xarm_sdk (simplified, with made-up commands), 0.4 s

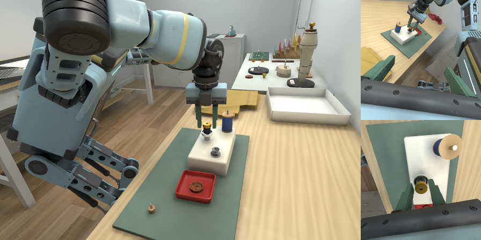R 492 -304 117, 1 0 -100, 97 -25 1, 34. L 446 102 281, -11 -89 -44, -96 -2 29, 110. Camera 397 -863 420, 2 89 -45, 100 -6 -6
right.set_servo_cartesian([492.2, -304.0, 116.5, 179.7, -0.2, 75.5])
right.set_gripper_position(259)
left.set_servo_cartesian([445.7, 102.0, 281.1, 146.8, -58.1, -59.7])
left.set_gripper_position(850)

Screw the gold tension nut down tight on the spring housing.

right.set_servo_cartesian([491.8, -305.3, 116.1, 179.4, 0.3, 129.1])
right.set_gripper_position(262)
left.set_servo_cartesian([445.8, 101.8, 281.1, 146.8, -58.1, -59.7])
